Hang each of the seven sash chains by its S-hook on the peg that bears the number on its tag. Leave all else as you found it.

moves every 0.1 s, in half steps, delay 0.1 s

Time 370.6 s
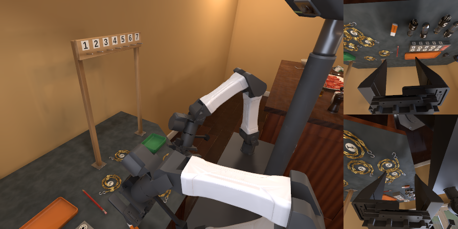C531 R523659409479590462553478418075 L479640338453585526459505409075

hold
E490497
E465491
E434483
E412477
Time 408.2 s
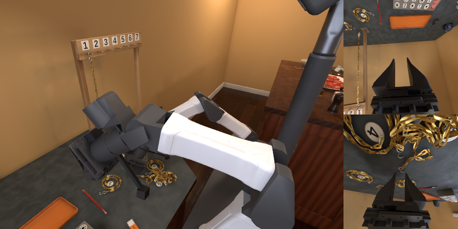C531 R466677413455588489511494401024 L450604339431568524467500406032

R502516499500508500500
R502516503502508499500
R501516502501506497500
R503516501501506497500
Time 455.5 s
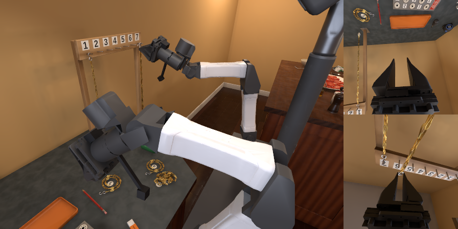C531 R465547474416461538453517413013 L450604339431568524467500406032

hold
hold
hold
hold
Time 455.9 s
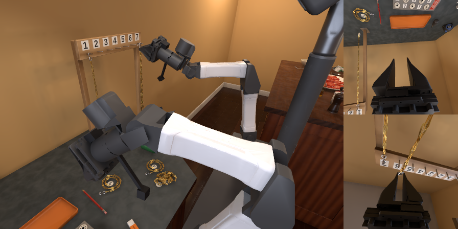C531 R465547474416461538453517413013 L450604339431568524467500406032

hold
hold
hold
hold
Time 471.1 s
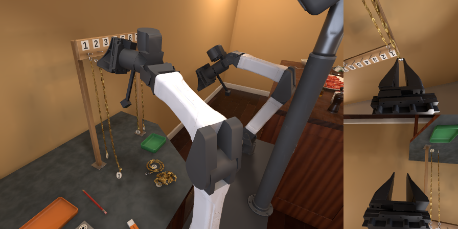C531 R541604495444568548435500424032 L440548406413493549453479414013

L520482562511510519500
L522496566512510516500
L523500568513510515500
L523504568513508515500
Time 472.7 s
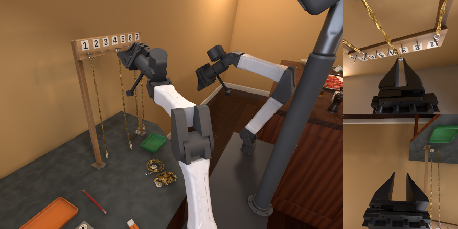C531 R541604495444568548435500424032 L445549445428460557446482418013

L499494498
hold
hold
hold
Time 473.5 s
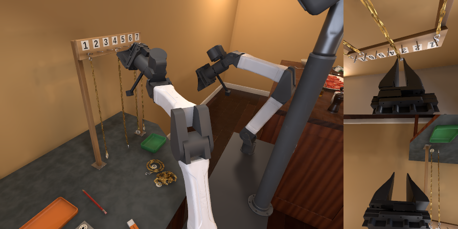C531 R541604495444568548435500424032 L445549445428460557446482418013

hold
hold
hold
hold
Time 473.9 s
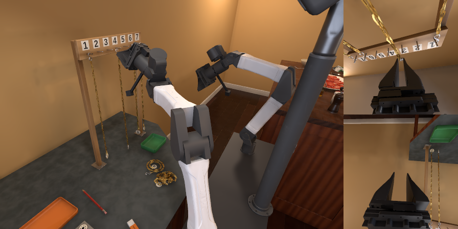C531 R541604495444568548435500424032 L445549445428460557446482418013

hold
hold
hold
hold
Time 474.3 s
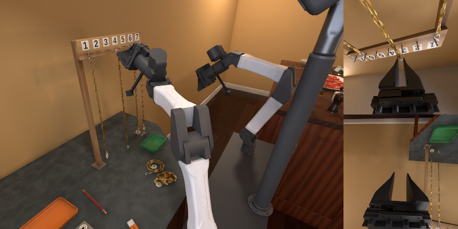C531 R541604495444568548435500424032 L445549445428460557446482418013

hold
hold
hold
hold
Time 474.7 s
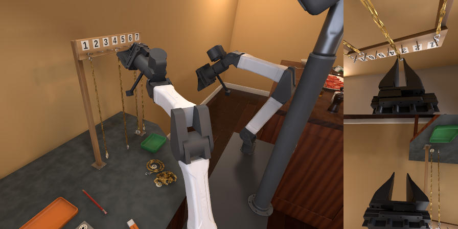C531 R541604495444568548435500424032 L445549445428460557446482418013

hold
L494494501504500502500
L489494504
L483494507504500502500
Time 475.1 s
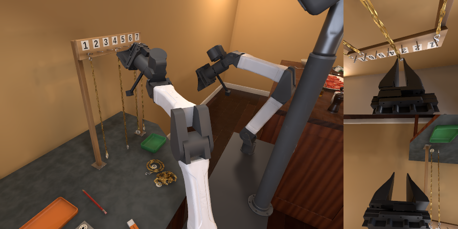C531 R541604495444568548435500424032 L444549445428459556446482418013

L483492507505498501500
L486492508
L490494506504500502500
L494494501504500502500
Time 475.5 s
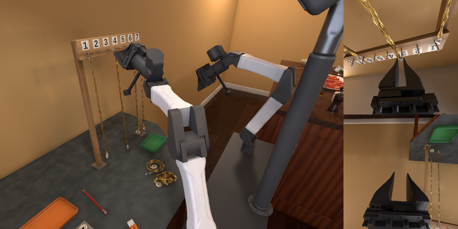C531 R541604495444568548435500424032 L441549447427458555447483417013

L497494499
hold
hold
hold
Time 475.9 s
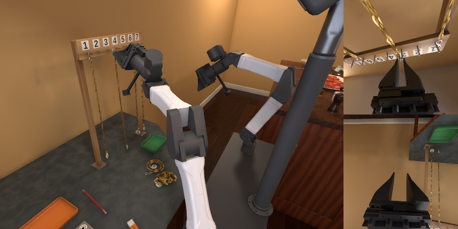C531 R541604495444568548435500424032 L441550447428458555447483417013

hold
hold
hold
hold
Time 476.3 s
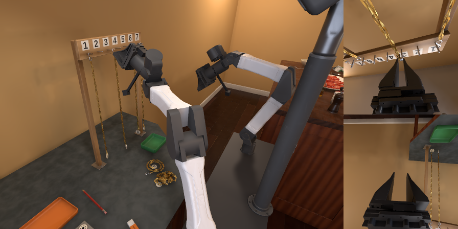C531 R541604495444568548435500424032 L441549447428458555447483417013

hold
hold
hold
hold
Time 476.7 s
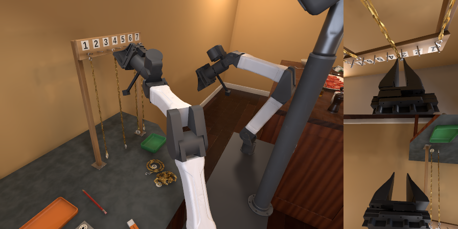C531 R541604495444568548435500424032 L441549447428458555447483417013

hold
hold
hold
hold
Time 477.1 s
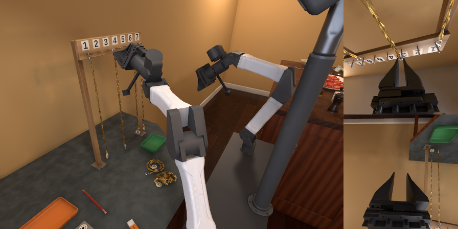C531 R541604495444568548435500424032 L441549447428458555447484417013

L497494499
L496494500
L493494504504500502500
L490492506
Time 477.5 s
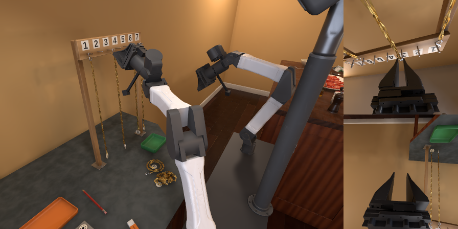C531 R541604495444568548435500424032 L440550447428458554447484417013

L485494506506498503500
L485496506
L486498508506498503500
L486496508
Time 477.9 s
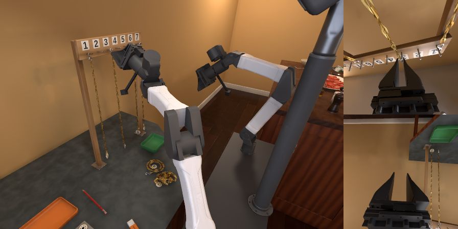C531 R541604495444568548435500424032 L437550449427456553448485416013

L490500503
L497504499500500500500
L500504500
hold
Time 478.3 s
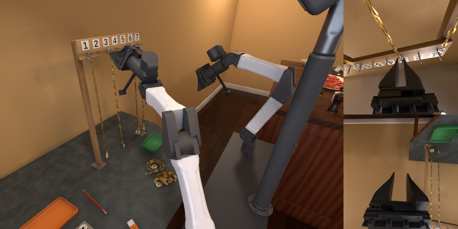C531 R541604495444568548435500424032 L436550449427455552449486415013

hold
hold
hold
hold
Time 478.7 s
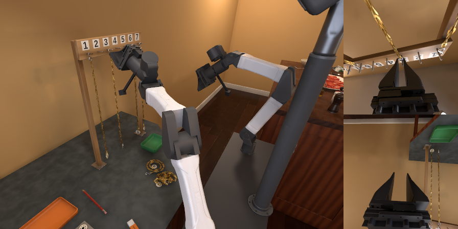C531 R541604495444568548435500424032 L436550449427455552449486415013

hold
hold
hold
hold
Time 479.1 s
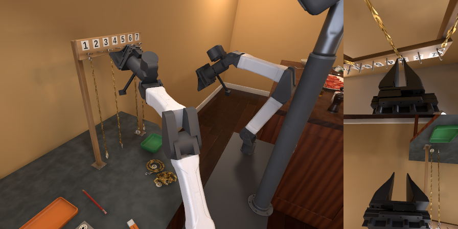C531 R541604495444568548435500424032 L436550449427455552449486415013

hold
hold
hold
hold
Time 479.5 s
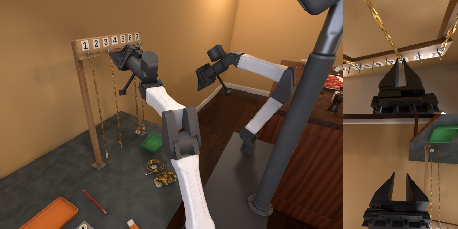C531 R541604495444568548435500424032 L436550449427455552449486415013

L499504498497500499519
hold
L498504501
L498502501500500500500
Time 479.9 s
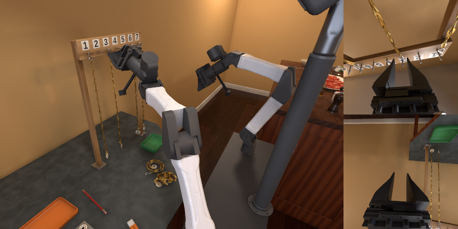C531 R541604495444568548435500424032 L436551449427455552449485415032

hold
hold
hold
R497506495499498498500 L500502500
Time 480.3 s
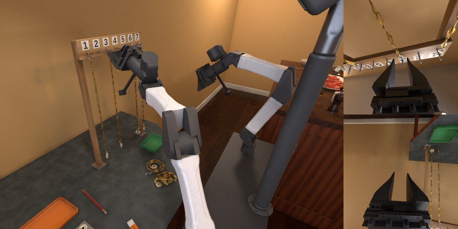C531 R541604495444568548435500424032 L436551449427455552449485415032

R490512487499492498497 L502502499
R479526471498482497500 L505504493
R464538454497472495500 L515506487497502499500
R450550434496462493500 L530506476497504499500
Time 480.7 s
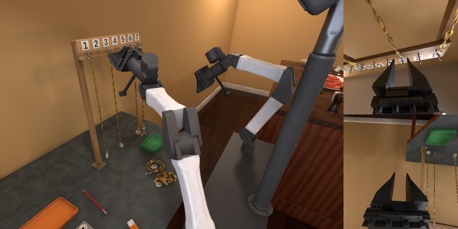C531 R538607491442569543441501419029 L437552449427456552448485416032

R438560420497452490500 L547506466495506499500
R429568409497446490500 L557510451491508496500
R425572402497442490497 L557520435485508490500
R426574399497442490500 L548532415479508487500
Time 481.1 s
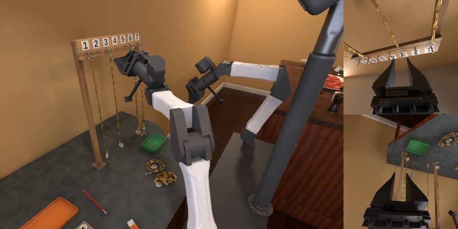C531 R524620473435574517476501403026 L447556440429462559444481420032

R426576399497444490500 L537546400474506483500
R426576399498446492500 L529558391471506478500
R426576399498448492500 L512564385469502474500
R427576397498450492500 L502570374469498470500
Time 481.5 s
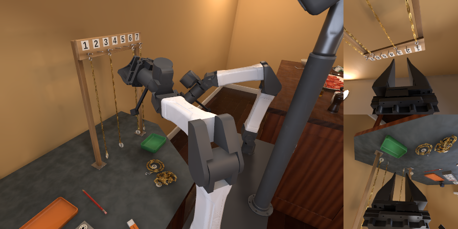C531 R509635454438578492513500401026 L452564418427483566438475426032

R427576397497452490500 L499570374472496468500
R424574396498452492500 L500572371475492464500
R423572399497454495500 L501570370476490463500
R428574403497458495500 L502570372477486460500
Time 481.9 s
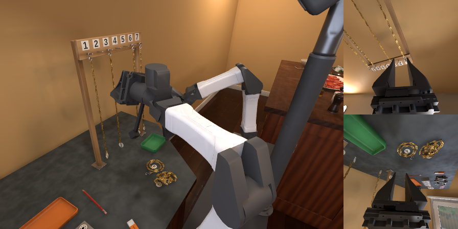C531 R494649434448581472543497410026 L451577394423511563436475427032

R435578411496462493500 L502568372481482458500
R444578424497468495500 L502568372484478456500
R459576441498476497500 L502562372488474456500
R474568459498484497500 L503558373493470456500
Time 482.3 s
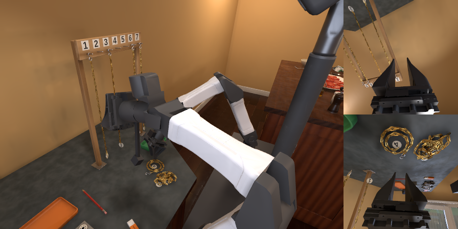C531 R484662420457581461560494420026 L451589371422537551441482422032

R484560477 L502554374497466455500
R492544491500496500500 L503548390499466459500
R495530496 L502540407501468465500
R498520497 L501530433503476473500
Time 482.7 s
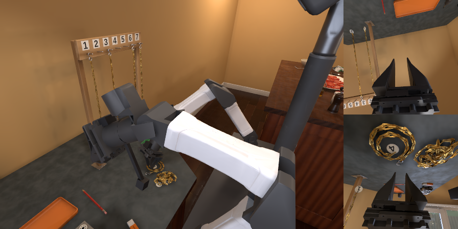C531 R481672416460582459564493423026 L451601346428562529459496409032

L499522454503482482500
L500514472503490489500
hold
hold
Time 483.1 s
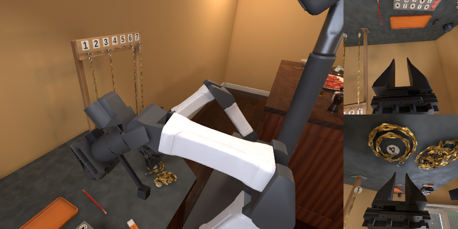C531 R480673416459581458564493423026 L451604339431568524467500406032

hold
R502520499501494497491
R501532497500488496500
R504536495501492495500
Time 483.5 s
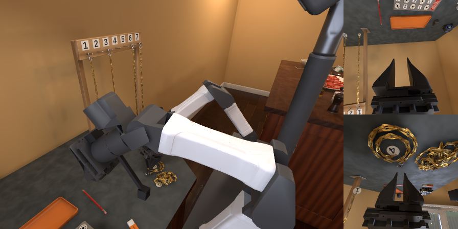C531 R480674417461582458565493425017 L451604339431568524467500406032

R503530498502502496500
R499520503502508499500
R498516501
R502514499502504499500
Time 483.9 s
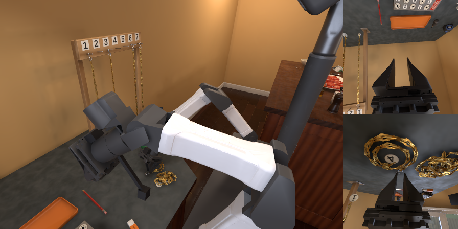C531 R480679416461583459565492424017 L451604339431568524467500406032

R504512500501502497506
R501508502501502497500
R498506501
R500506500
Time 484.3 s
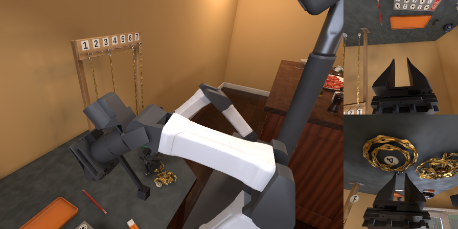C531 R480680417461583460564492423023 L451604339431568524467500406032

R502508499500502500500
R503512498
R505516501501504497500
R508516502
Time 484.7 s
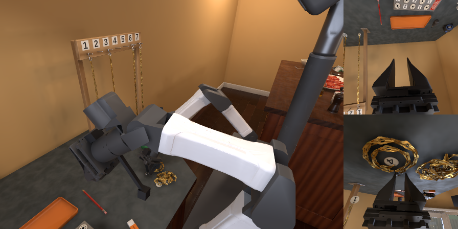C531 R480681416461583460563492423023 L451604339431568524467500406032

R511518503501502495500
R511520503
hold
hold
R511520503501500495487
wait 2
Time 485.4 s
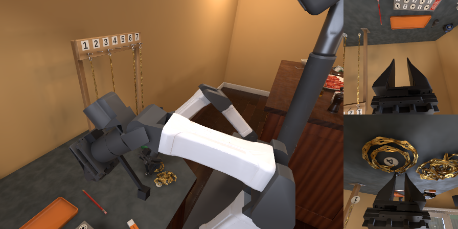C531 R480681417460583460562493422013 L451604339431568524467500406032

hold
R514520501501500495496
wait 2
R514516501
R514508501
R515494503
R514474504502500496500
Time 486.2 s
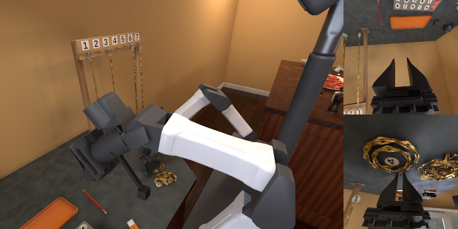C531 R480681417460583460562493422013 L451604339431568524467500406032

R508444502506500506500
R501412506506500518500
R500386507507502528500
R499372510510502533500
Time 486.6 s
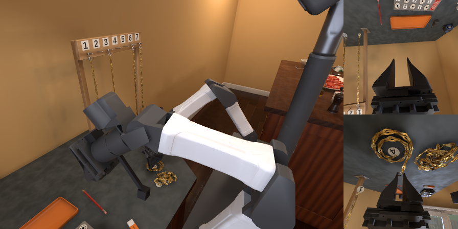C531 R481666418453580464562501421013 L451604339431568524467500406032

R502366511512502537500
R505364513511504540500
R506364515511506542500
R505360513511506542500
